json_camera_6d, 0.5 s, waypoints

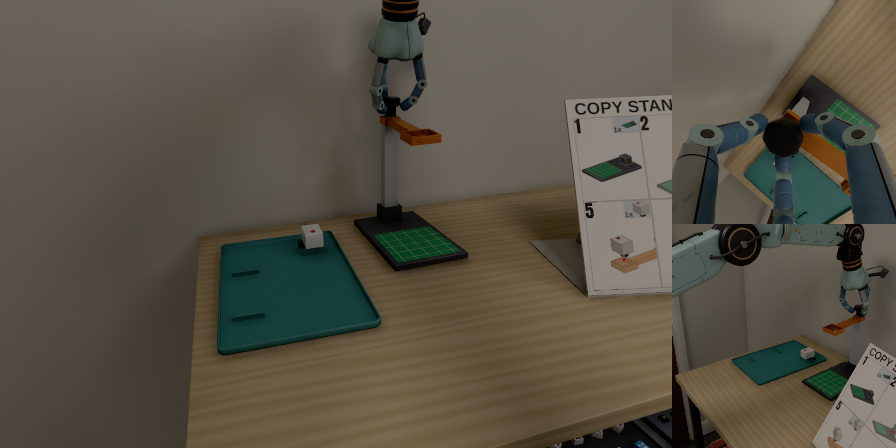R 103 -231 786, -1 75 66, 36 62 -70, 36, tips 0 -27 147, 23 13 146, -22 12 146. Base. Camera 355, -4 -92 -39
{"arm": {"position": [0.103, -0.231, 0.786], "rotation": [0.933, -0.233, 0.276, 0.361, 0.618, -0.698], "gripper": 0.036, "thumb": [0.000, -0.027, 0.147], "index": [0.023, 0.013, 0.146], "middle": [-0.022, 0.012, 0.146]}, "base": [0.000, 0.000, 0.000]}

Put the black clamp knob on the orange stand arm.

{"arm": {"position": [0.104, -0.232, 0.785], "rotation": [0.920, -0.255, 0.297, 0.391, 0.610, -0.689], "gripper": 0.035, "thumb": [0.000, -0.027, 0.147], "index": [0.023, 0.013, 0.146], "middle": [-0.022, 0.012, 0.145]}, "base": [0.000, 0.000, 0.000]}
